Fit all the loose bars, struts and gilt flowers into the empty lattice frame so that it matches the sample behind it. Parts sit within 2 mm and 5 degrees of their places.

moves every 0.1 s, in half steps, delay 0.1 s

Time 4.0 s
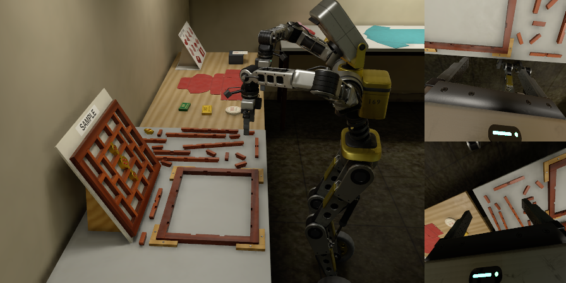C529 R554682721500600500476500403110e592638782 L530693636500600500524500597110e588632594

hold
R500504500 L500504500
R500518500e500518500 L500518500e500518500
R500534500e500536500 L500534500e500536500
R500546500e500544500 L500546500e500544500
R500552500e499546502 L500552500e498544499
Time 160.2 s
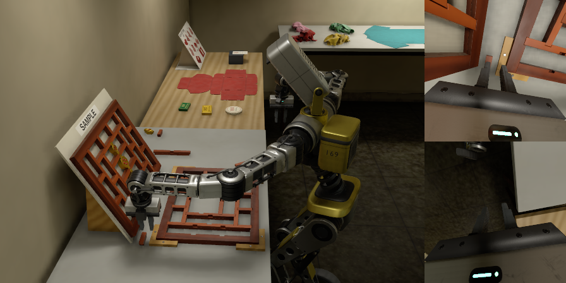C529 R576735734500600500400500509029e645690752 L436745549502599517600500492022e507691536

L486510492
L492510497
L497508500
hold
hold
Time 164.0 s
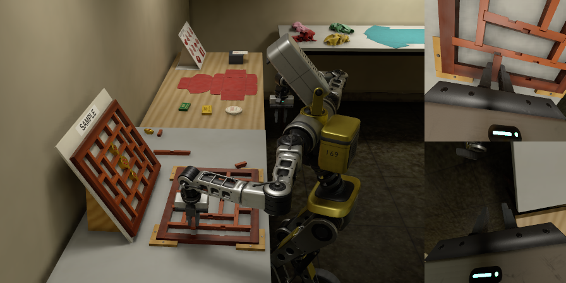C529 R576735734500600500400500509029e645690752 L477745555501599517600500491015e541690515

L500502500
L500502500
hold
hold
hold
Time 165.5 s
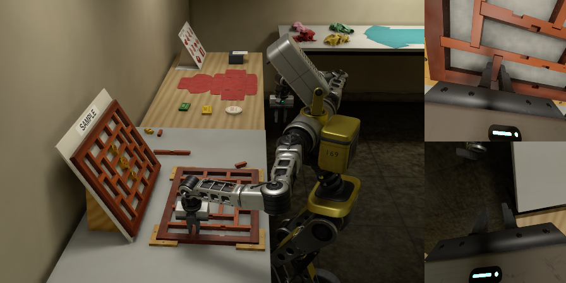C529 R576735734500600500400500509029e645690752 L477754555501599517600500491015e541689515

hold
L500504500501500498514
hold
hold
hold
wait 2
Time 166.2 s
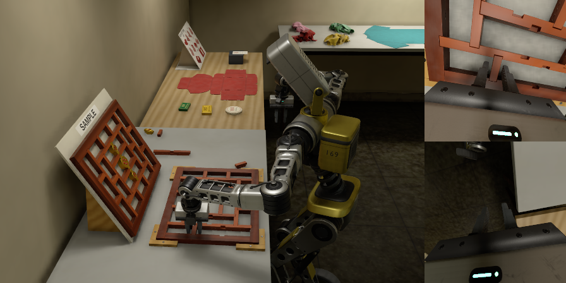C529 R576735734500600500400500509029e645690752 L477755555502598517600500491029e540689515

L500476500
L502454501
L506454512499504502500
L512466527497508500497
L521480549497512500500
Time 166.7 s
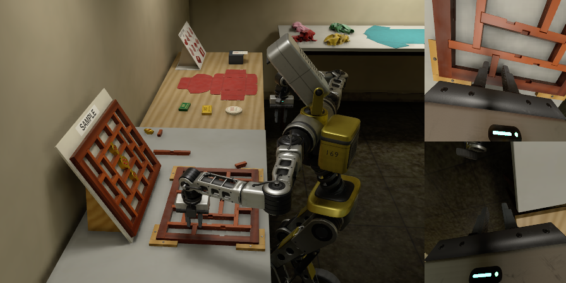C529 R576735734500600500400500509029e645690752 L478747557501599517599500489028e541689515

L529494568497518500500
L535500583497522500500e468506508
L539500593497524500496e458508515
L543500599497524500500
L543502599496524499500
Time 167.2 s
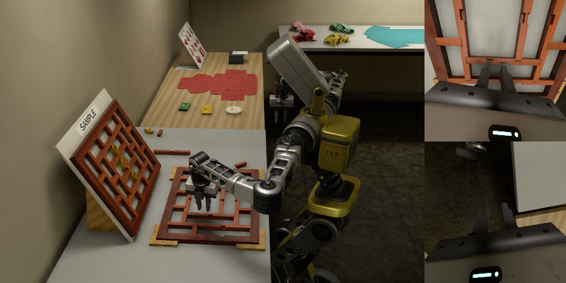C529 R576735734500600500400500509029e645690752 L487745578504599513595500470022e535690517

L541500597496526502500
L541500597496526502500
L544500597497526500500
L543500599499526502500
L543500599498526503500e415500584
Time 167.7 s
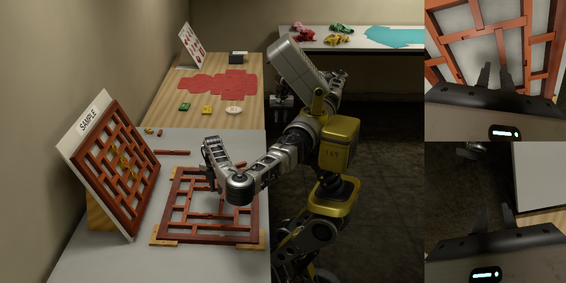C529 R576735734500600500400500509029e645690752 L498745605505600508585500448022e515691529

L541500597496524502500e419496599
L541500597498524503500
L542502596498526503500
L544500597499526502500
L543500599499524502500
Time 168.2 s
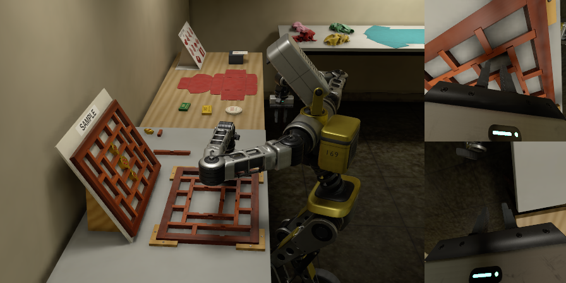C529 R576735734500600500400500509029e645690752 L510745632503600503570500429022e494691557

L541500597498524503500e474494629
L542500596498526503500
L538500588499524504500
L533500576500520503500
L524502557502514501500
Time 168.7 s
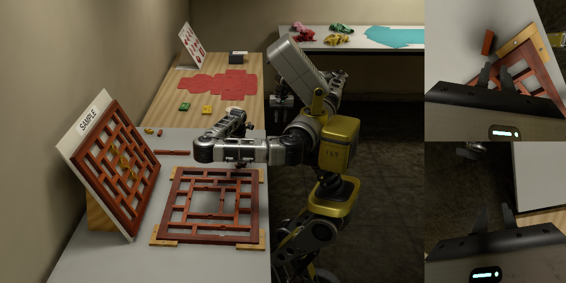C529 R576735734500600500400500509029e645690752 L521745658500600500552500415022e488691591

L517504541502510501500
L509508525500506500500
L506510512500504500500
L502510504
L502508501
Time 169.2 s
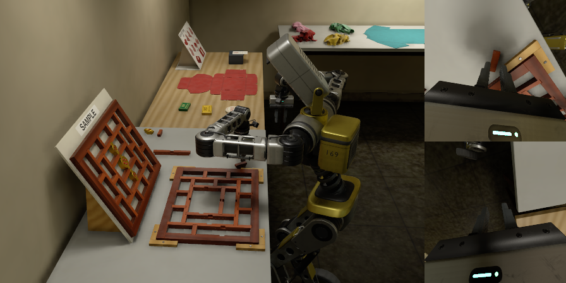C529 R576735734500600500400500509029e645690752 L524747666500600500546500411022e490692603

L500504500
hold
hold
L500518500
L500534500
L500536500
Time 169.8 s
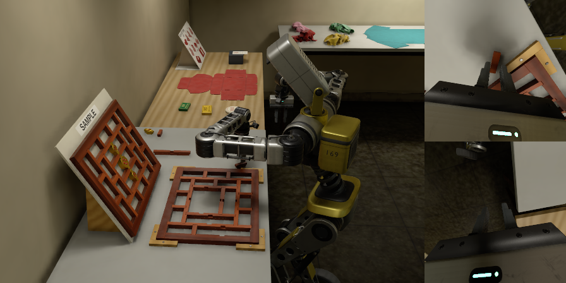C529 R576735734500600500400500509029e645690752 L524749666500600500546500411022e490693603

L500528500
L500518500
hold
hold
L500498500500500500478
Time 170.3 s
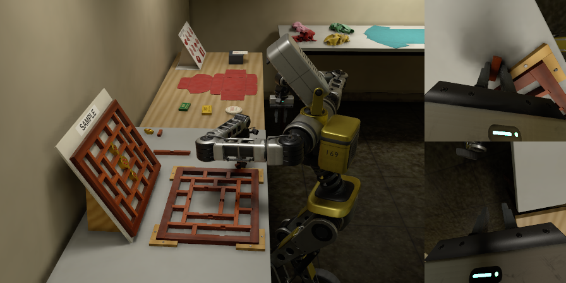C529 R576735734500600500400500509029e645690752 L524756666500600500546500411022e490697603

hold
L500500500
hold
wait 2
L500476500
L498454499e498470499
